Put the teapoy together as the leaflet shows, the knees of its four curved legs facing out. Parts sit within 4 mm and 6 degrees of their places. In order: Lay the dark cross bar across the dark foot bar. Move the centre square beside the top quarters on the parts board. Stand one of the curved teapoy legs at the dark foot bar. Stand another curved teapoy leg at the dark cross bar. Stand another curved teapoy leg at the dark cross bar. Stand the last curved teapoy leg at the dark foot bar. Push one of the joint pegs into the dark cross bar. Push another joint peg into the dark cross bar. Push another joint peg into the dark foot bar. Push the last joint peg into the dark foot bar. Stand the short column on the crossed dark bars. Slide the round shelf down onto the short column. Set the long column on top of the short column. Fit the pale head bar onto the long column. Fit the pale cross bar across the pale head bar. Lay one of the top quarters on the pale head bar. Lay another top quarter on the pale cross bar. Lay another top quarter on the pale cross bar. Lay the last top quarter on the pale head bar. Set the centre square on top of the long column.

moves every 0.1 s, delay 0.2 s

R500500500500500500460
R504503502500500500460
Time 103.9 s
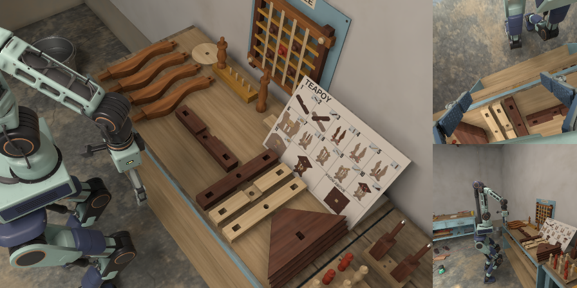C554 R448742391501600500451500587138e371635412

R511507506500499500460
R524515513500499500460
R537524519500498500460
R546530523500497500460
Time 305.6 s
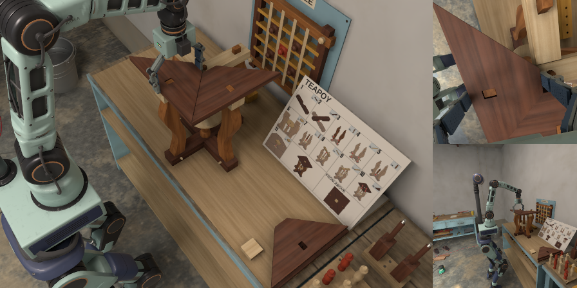C554 R476716460501600501578499562134e417622400

hold
R500501500500500500510
R500500500
hold
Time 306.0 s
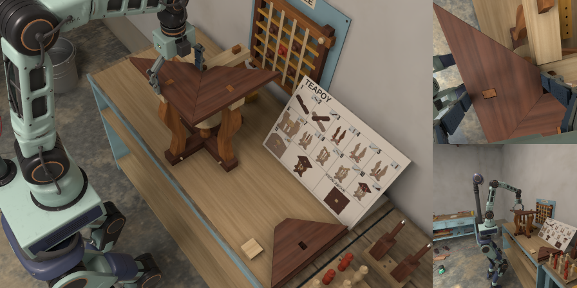C554 R476717460502600501578498562134e417622400

hold
hold
R500495500
R500490500
R501482499
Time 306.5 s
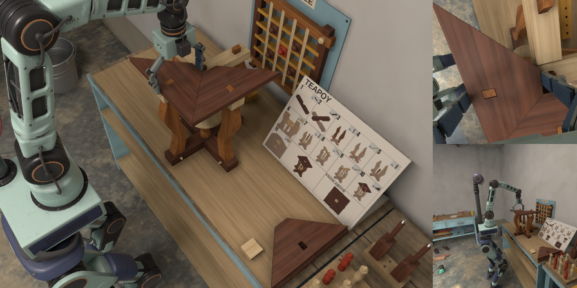C554 R476717460502600501578498562138e417622400

R504477496499501501500
R513478488498503502500
R524483479498506502500
R535491468497509502500e518504497
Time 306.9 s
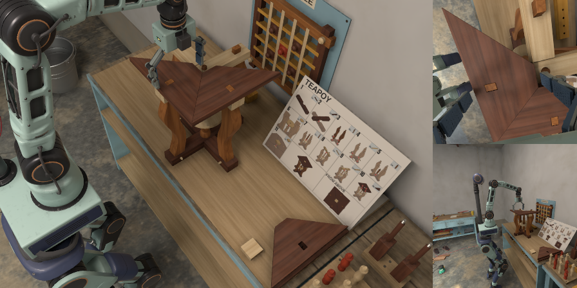C554 R476710460501600501579499562138e415622399

R542497461497512503500
R546503458496513503500
R545507458495512503500
R542513459495512502500
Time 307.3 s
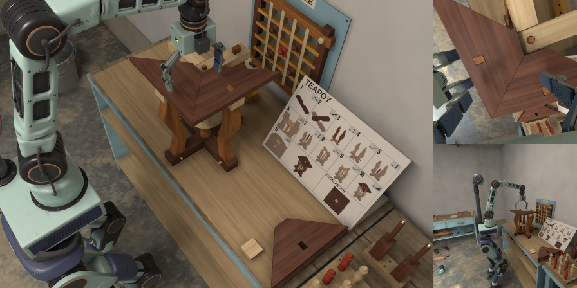C554 R490705447497600497586504551138e422623398

R541518460495512501500
R538525461495513500500
R536532464496513500500
R535537466497514499500
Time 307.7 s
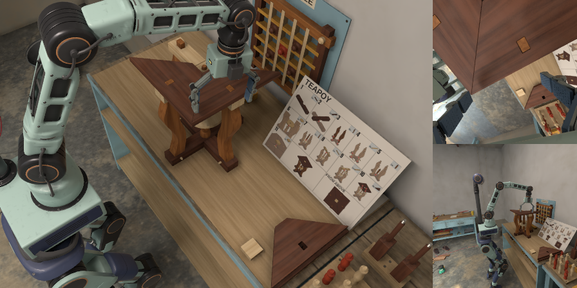C554 R509710428492599491594511533138e436628398

R534541469498516498500
R533544471499517497500
R532546474499518496500
R532546475500519496500e529524493
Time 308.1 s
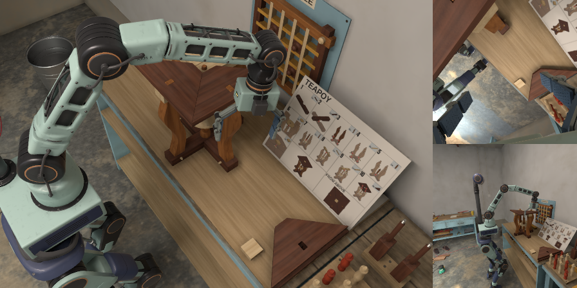C554 R524725413489599489599512511138e450636398

R532546477501519496500e530527491
R532548476501521496500
R532549477502522496500
R531547477502522495500
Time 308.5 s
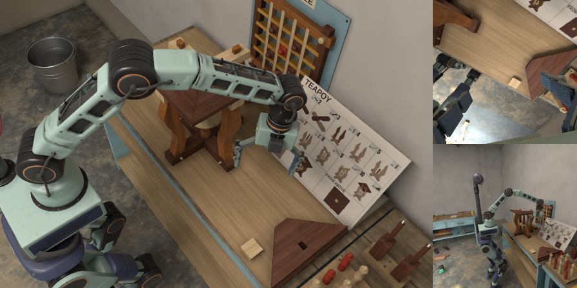C554 R538745401490599492598508483138e464647395

R531548475501523495500
R530547475501523495500
R529548473501523495500
R526543474501522495500
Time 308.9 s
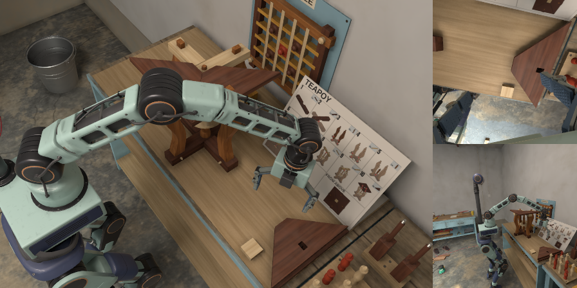C554 R552766390493600497587504452138e476663391

R523538477501520496500
R516527483500514497500
R510517489500508497500
R505507496500504498500
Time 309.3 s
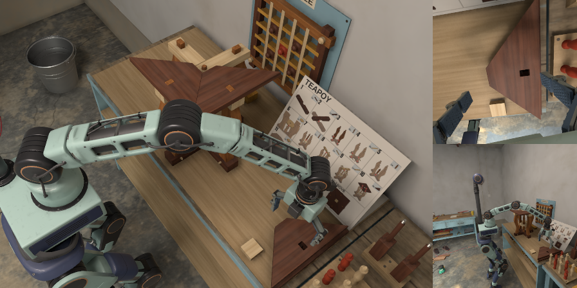C554 R563785379498600500567501426138e485681386

hold
hold
hold
R500500500
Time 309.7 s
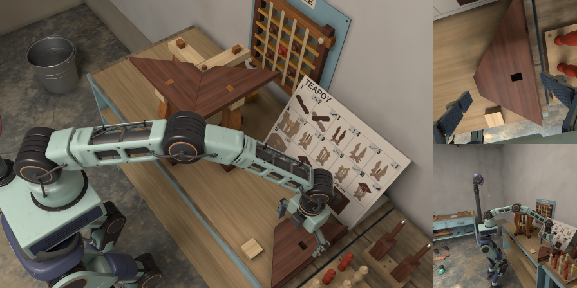C554 R566789376499600500561500421138e486686384

hold
R500503500
R500509501500500499500
R501514501
R501517501500500499500
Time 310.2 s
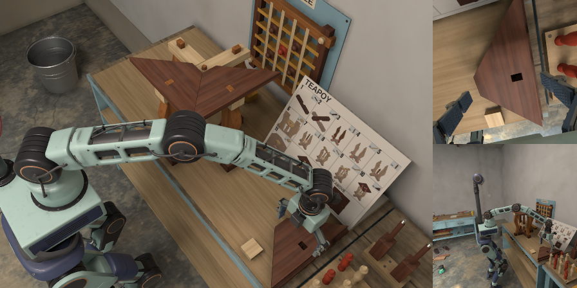C554 R566790376500600500561500421138e486686384

R501516500
R500514500
R500512500
R500509500
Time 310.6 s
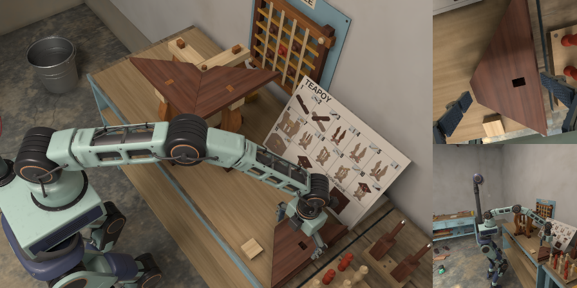C554 R566797376501600500561499421138e487689385

R500506500
hold
hold
R500500500500500500460
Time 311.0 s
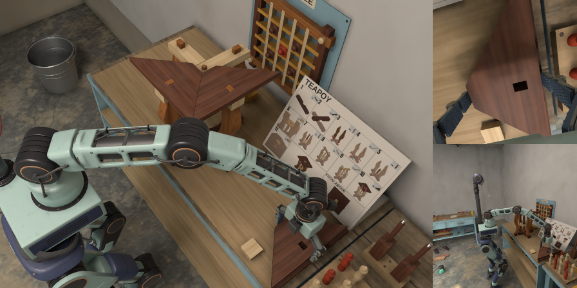C554 R566801376501600500561499421138e488692385

R500500500500500500460
R500500500500500500460
R500500500500500500490
R500500500500500500490
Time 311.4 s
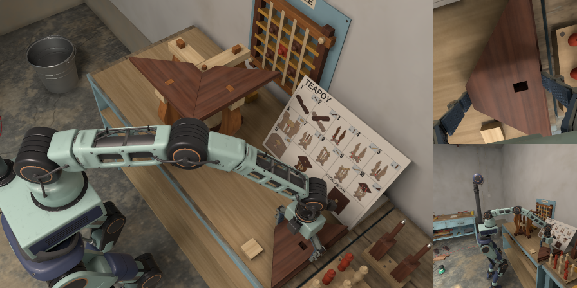C554 R566801376501600500561499421135e488692385

R500500500500500500490
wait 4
R500496500
R500491500
R500481500
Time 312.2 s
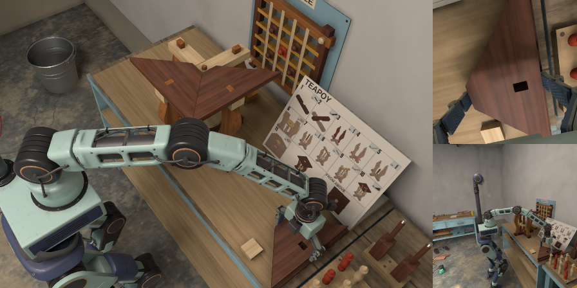C554 R566801376501600500561499421134e488692385

R500473500e495481497
R500464505500497500500
R498460511499495501500
R495455521498491501500
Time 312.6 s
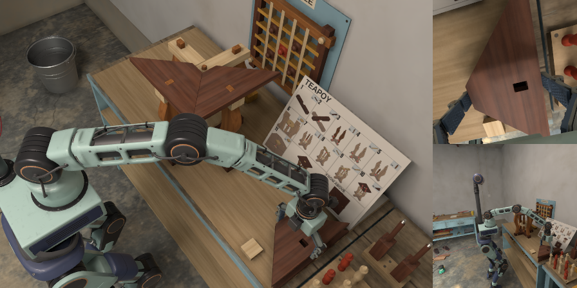C554 R566794376501600500561499421134e487687384

R493451527498488502500
R492448531498486502500
R491448533499485502500
R491448534500486502500
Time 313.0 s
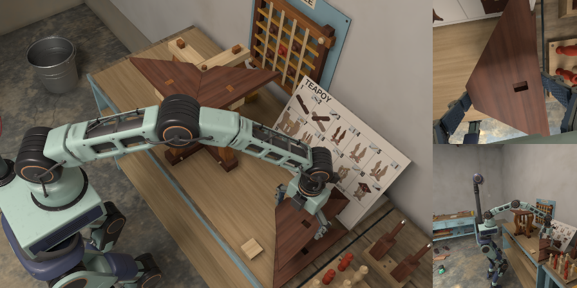C554 R564775384500600498571499429134e483675389

R491448534500486502500
R490448535501486501500
R489449535502486501500
R488449536503486501500
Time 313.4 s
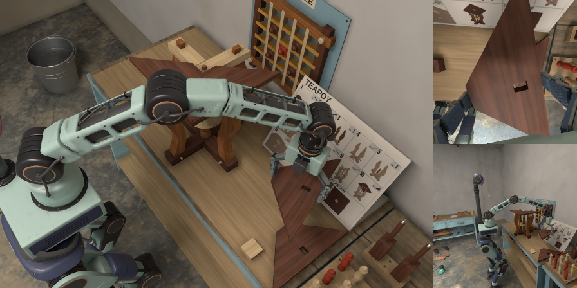C554 R560753399498600496585500447134e477664396

R487451536503487500500
R485452538503487499500
R483454538503487499500
R482457540503487499500e487487507
